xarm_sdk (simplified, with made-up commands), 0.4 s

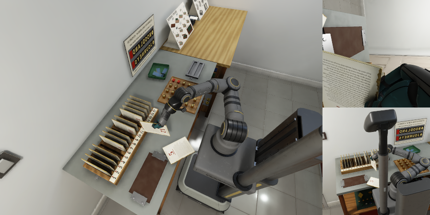R 433 101 178, 62 10 -78, -11 99 4, 0, tips 13 33 104, 18 46 105, 4 46 104. Base. Camera 211 449 887, 27 -52 -81, -91 -42 -4
arm.set_servo_cartesian([433.1, 101.0, 178.2, 177.0, 38.9, -175.4])
arm.set_gripper_position(4)
arm.move_thumb(12.5, 32.9, 104.3)
arm.move_index(17.9, 45.6, 104.8)
arm.move_middle(3.6, 46.3, 104.5)
base.move(0.0, 0.0, 0.0)

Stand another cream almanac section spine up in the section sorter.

arm.set_servo_cartesian([545.1, 88.6, 173.9, 176.9, 38.7, -176.1])
arm.set_gripper_position(0)
arm.move_thumb(13.8, 46.0, 99.5)
arm.move_index(16.7, 37.7, 102.3)
arm.move_middle(3.8, 43.5, 103.4)
base.move(0.0, -0.1, 0.0)
